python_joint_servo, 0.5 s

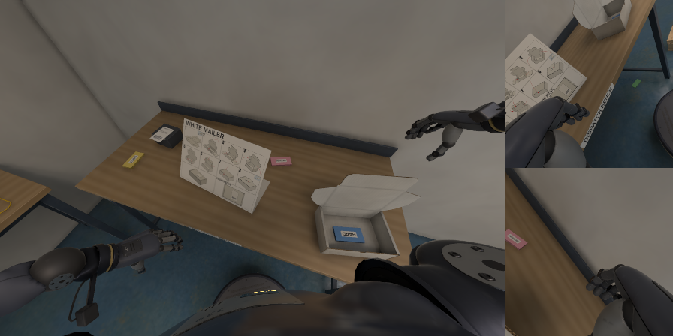R joints 48 121 -56 112 106 -42 4, 370 -560 1171, 0 0 -100, 99 -13 0, 70, tips 15 4 125, 21 89 125, 4 89 125, -13 90 122, -28 92 108. L joints 47 90 -90 138 66 -25 -17, 279 231 947, 1 -2 -100, -42 91 -3, 96, tips 15 10 124, 21 -102 125, 4 -104 125, -12 -104 122, -27 -101 104. Torso joints 805. Base. Head -12 52. Camera 124 -15 1510, 61 -12 -78, -20 -98 0
right.servo_j([0.832, 2.120, -0.985, 1.951, 1.845, -0.725, 0.066])
right.gripper.move(0.070)
right.move_thumb(0.015, 0.004, 0.125)
right.move_index(0.021, 0.089, 0.125)
right.move_middle(0.004, 0.089, 0.125)
right.move_ring(-0.013, 0.090, 0.122)
right.move_little(-0.028, 0.092, 0.108)
left.servo_j([0.824, 1.567, -1.579, 2.411, 1.158, -0.438, -0.289])
left.gripper.move(0.096)
left.move_thumb(0.015, 0.010, 0.124)
left.move_index(0.021, -0.102, 0.125)
left.move_middle(0.004, -0.104, 0.125)
left.move_ring(-0.012, -0.104, 0.122)
left.move_little(-0.027, -0.101, 0.104)
torso.move(0.805)
base.move(0.000, 0.000, 0.000)
head.move(-0.202, 0.902)

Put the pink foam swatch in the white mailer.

right.servo_j([0.834, 2.121, -0.987, 1.953, 1.845, -0.723, 0.066])
right.move_thumb(0.015, 0.005, 0.124)
right.move_index(0.021, 0.088, 0.125)
right.move_ring(-0.013, 0.089, 0.122)
left.servo_j([0.824, 1.568, -1.579, 2.413, 1.155, -0.439, -0.287])
left.move_thumb(0.015, 0.010, 0.123)
left.move_index(0.021, -0.104, 0.125)
left.move_middle(0.004, -0.103, 0.125)
left.move_little(-0.028, -0.103, 0.104)
base.move(0.000, 0.000, 0.302)
